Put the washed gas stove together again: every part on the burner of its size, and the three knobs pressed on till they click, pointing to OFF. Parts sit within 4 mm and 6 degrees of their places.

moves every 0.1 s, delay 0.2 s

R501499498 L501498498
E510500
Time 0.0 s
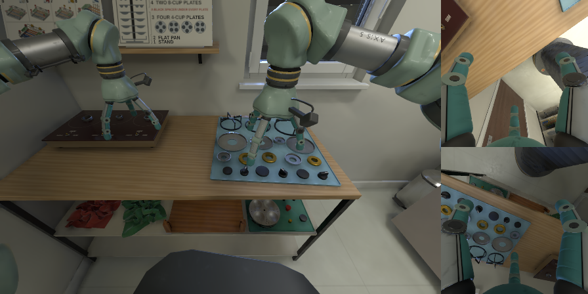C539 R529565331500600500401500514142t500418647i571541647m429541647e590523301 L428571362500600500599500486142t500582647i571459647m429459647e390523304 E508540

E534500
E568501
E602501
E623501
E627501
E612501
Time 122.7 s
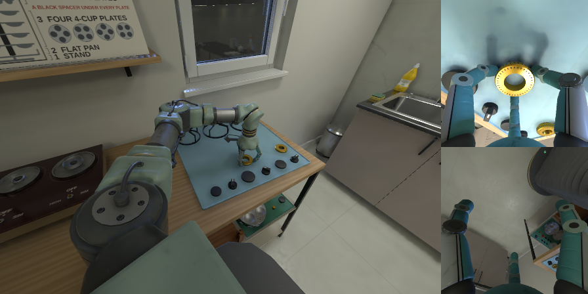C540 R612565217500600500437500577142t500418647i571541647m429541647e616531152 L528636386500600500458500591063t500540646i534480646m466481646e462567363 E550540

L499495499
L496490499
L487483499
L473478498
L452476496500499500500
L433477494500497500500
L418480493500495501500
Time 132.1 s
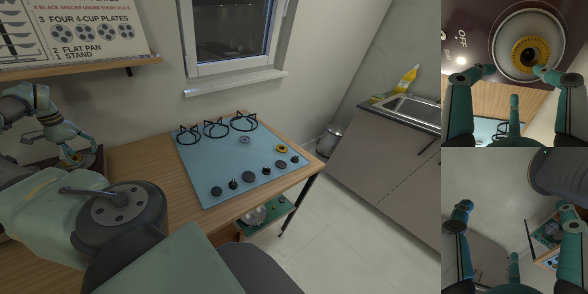C540 R612565218500600500437500577142t500418647i571541647m429541647e617531153 L362609366501600501406501533071t500543646i538478646m462478646e381546299 E550540

L544501501500509500500t500491499i488506498m512507498e499502498
L553503502500510499500t500502501i503498501m497498501e499507500
L566504503500510499500
L578505504500511500500t500505501m493496501
L587505505500512500500
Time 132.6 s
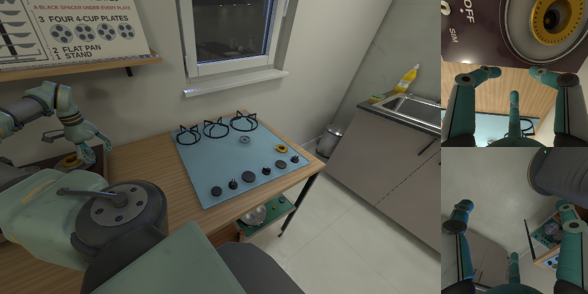C540 R612565218500600500437500577142t500418647i571541647m429541647e617531153 L378610367501600500410500543057t500538646i531482646m469482646e380546297 E550540

L592505505500513500500e508509527
L595505504500514499500
L595505504500514499500
L596504504500514499500
L596504504500514500500
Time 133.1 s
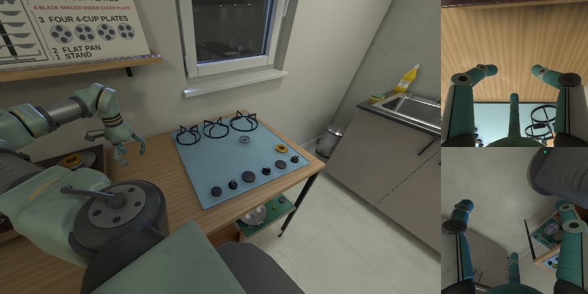C540 R612565218500600500437500577142t500418647i571541647m429541647e617531153 L411613369500600500418500557067t500541647i536479647m464479646e382549304 E550540

L596505504500515500500e533511560
L596505504500515500500
L595505504500515500500
L595504505500515499500
L595505504500514499500
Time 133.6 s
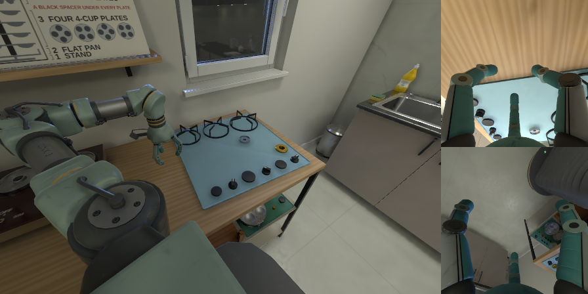C540 R612565218500600500437500577142t500418647i571541647m429541647e617531153 L447615371500600500430500571067t500541647i536479647m464479646e392552323 E550540

L596505504500514499500
L596505504500514500500
L596505504500514500500
L596504504500514500500e586510547
L596504504500513499500
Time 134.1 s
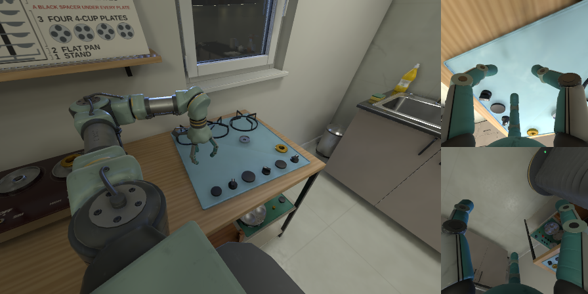C540 R612565218500600500437500577142t500418647i571541647m429541647e617531152 L483617373500600500444500583067t500541647i536479647m464479646e414556347 E550540

L596504504500512500500
L595504505500511500500
L595505505501511500500
L595505505501510499500
L593506504501509499500
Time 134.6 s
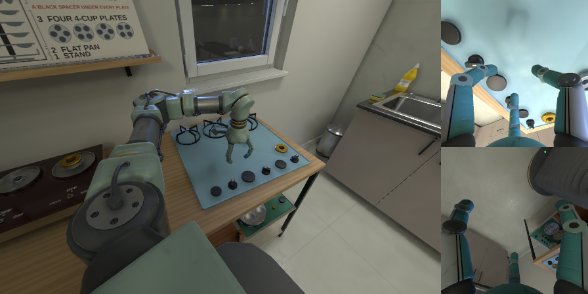C540 R612565218500600500437500577142t500418647i571541647m429541647e616531152 L519619376499600499459501591067t500541647i536479647m464479646e446559361 E550540

L589507504500508499500
L581508503500507500500
L570508503501506500500
L557508502501505499500
L543506502
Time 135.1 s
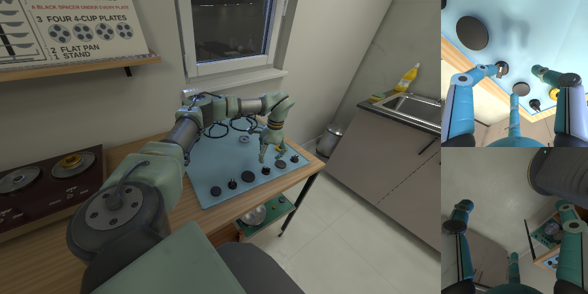C540 R611565217500600500437500577142t500418647i571541647m429541647e616531152 L552622378499600498469501595067t500541647i536479647m464479646e481561363 E550540

L529504501
L517502500
L509501500
L503500500
hold
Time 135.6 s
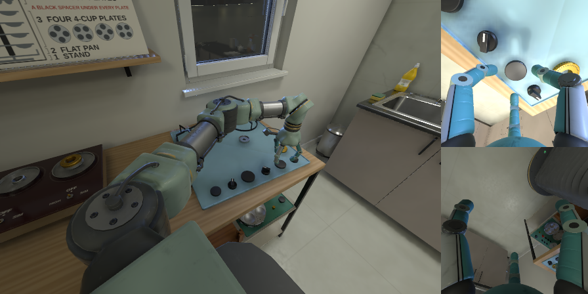C540 R611565217500600500437500577142t500418647i571541647m429541647e616531152 L567625378500600499473501596067t500541647i536479647m464479646e499562358 E550540

hold
hold
hold
hold
L497499500
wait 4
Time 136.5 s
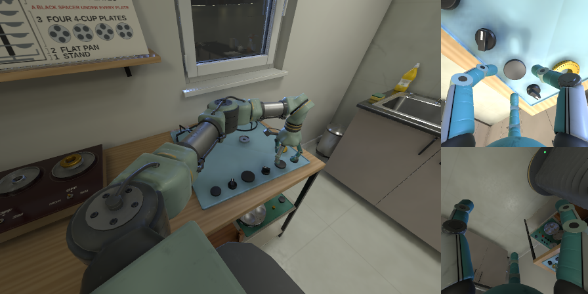C540 R611565217500600500437500577142t500418647i571541647m429541647e616531152 L567625379500600499473501596067t500541647i536479647m464479646e500563358 E550540

L498502499
L498507500
L498514500
L498521500
L499523500
L499522500t500496500i496502500m503502500
L499517499t500495500i496503500m504502500
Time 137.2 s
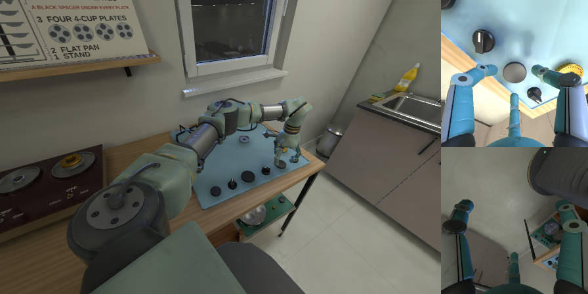C540 R611565217500600500437500577142t500418647i571541647m429541647e616531152 L567628379500600499473501596067t500541647i536479647m464479646e499565358 E550540

L499510499m504502500
Lt500497499i496502499m504502499
Lt500492498i490505497m510506498
Lt500499500i499500500m501501500
Lt500498501i498501501
